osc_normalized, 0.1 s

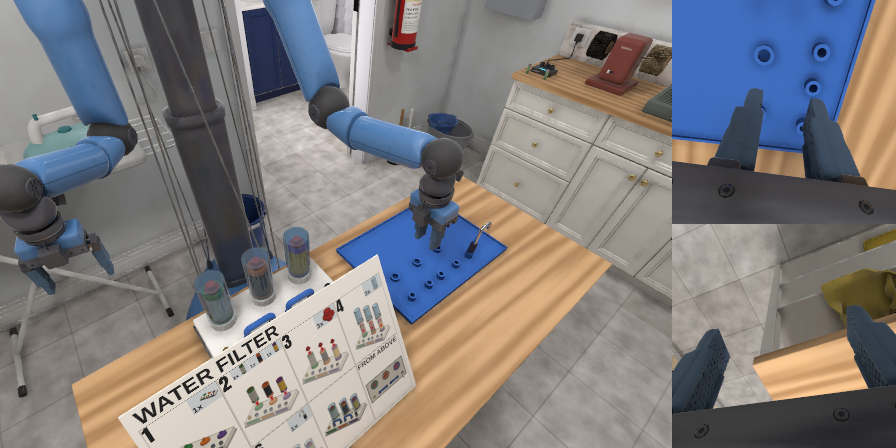R 351 -343 148, 0 0 -100, 0 100 0, 94. L 580 359 135, 1 9 -100, 99 15 3, 34. Base. Camera 973 -104 727, -63 35 -70, 47 88 2

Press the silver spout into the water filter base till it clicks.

[0.000, 0.000, 0.000, 0.000, 0.000, 0.000, -1.00, 0.011, 0.148, 0.002, 0.012, 0.006, -0.007, 0.28, 0.000, 0.000, 0.000]
